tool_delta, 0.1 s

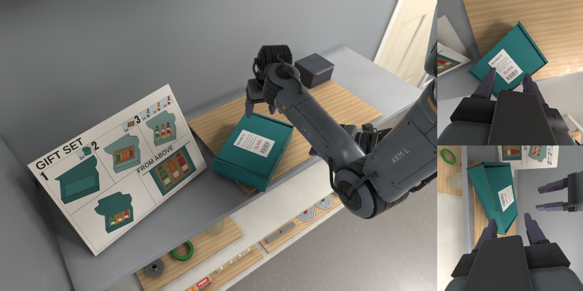R 263 679 622, -80 41 43, -36 -91 19, 60. L 118 632 706, -5 97 24, 98 0 20, 60. Base. Camera 841, 0 74 67, 100 1 0

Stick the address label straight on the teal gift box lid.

done
